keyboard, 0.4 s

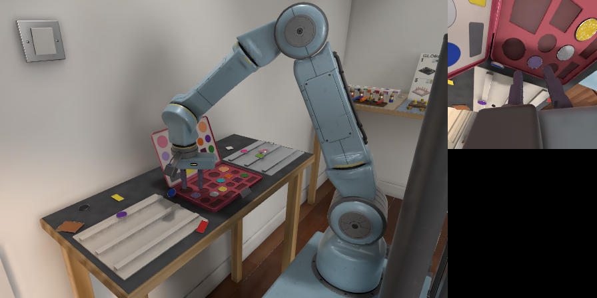R -104 396 714, -1 100 2, 100 1 -4, 31. Camera 441, 0 38 92, 100 1 0

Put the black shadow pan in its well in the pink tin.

> a87 s18 i8 q17 j4
